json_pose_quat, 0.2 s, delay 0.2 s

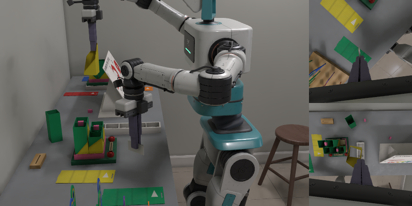R 524 -199 400, 0 0 -100, -22 -98 0, 0. L 379 300 169, 0 0 -100, -72 -69 0, 2. Base. Camera 427 1433 719, -9 -94 -34, -99 11 -2
{"right": {"position": [0.524, -0.199, 0.400], "rotation": [0.001, -0.994, 0.111, 0.001], "gripper": 0.000}, "left": {"position": [0.379, 0.300, 0.169], "rotation": [0.002, -0.921, 0.391, 0.002], "gripper": 0.002}, "base": [0.000, 0.000, 0.000]}

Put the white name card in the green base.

{"right": {"position": [0.525, -0.198, 0.400], "rotation": [0.000, -0.994, 0.111, 0.001]}, "left": {"position": [0.379, 0.301, 0.169], "rotation": [0.000, -0.921, 0.390, 0.001], "gripper": 0.000}, "base": [0.029, 0.003, 0.166]}
